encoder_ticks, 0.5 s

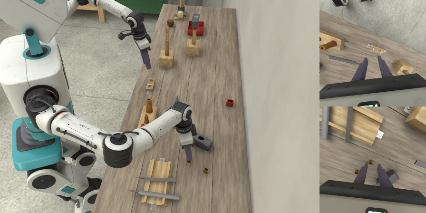R joints 91 55 -102 86 -96 72 -133, 549 -363 829, 16 -4 -99, 26 97 0, 36. L joints 120 26 -120 89 -71 70 -126, 543 140 958, 18 0 -98, 1 100 0, 39. Torso joints 317. Base. Camera 175 -1013 1813, 26 68 -69, 93 -36 0
3084,2675,890,3023,959,2873,536,36,3409,2345,683,3056,1243,2846,616,39,317,0,0,2048

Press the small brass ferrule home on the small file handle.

3080,2678,887,3005,961,2863,515,36,3409,2344,682,3056,1243,2846,616,39,317,0,0,2048
